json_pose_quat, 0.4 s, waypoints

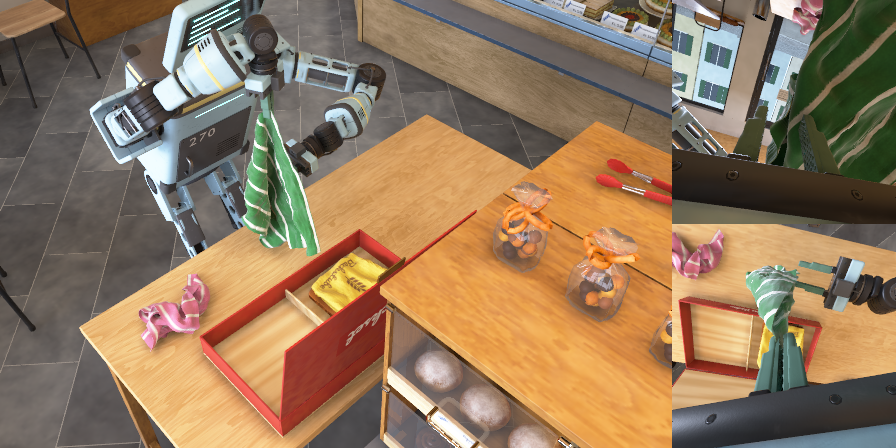R 455 -43 511, 0 0 -100, -41 91 0, 2. L 401 -12 254, -3 -99 -17, 99 -1 -10, 34. Base. Camera 1579 -834 1433, -54 48 -69, 68 73 -2
{"right": {"position": [0.455, -0.043, 0.511], "rotation": [0.000, 0.210, -0.978, 0.001], "gripper": 0.002}, "left": {"position": [0.401, -0.012, 0.254], "rotation": [0.423, 0.520, 0.561, -0.486], "gripper": 0.034}, "base": [0.000, 0.000, 0.000]}

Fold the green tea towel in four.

{"right": {"rotation": [0.000, 0.208, -0.978, 0.000], "gripper": 0.006}, "left": {"rotation": [0.423, 0.522, 0.562, -0.482], "gripper": 0.023}}
